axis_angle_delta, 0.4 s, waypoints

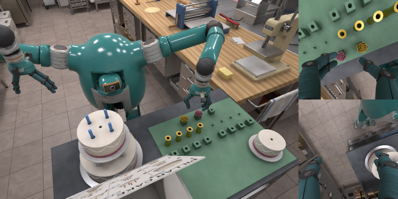R 260 -278 297, 0 0 -100, 0 100 0, 126, tips 0 -75 146, 12 74 147, -12 74 147. L 275 429 132, 0 1 -100, -14 -99 -1, 53, tips 0 36 146, 12 -35 147, -12 -35 147. Base. Camera 854 168 786, -71 4 -71, 8 100 -2

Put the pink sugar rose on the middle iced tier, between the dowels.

right position: 0.1 0.0 0.0; rotation: -0.94 0.33 -0.04 0.1
left position: -2.2 3.0 -4.0; rotation: -0.01 0.12 -0.99 0.5; gripper: 5.4; thumb: 0.0 0.0 0.0; index: 0.0 0.0 0.0; middle: 0.0 0.0 0.0
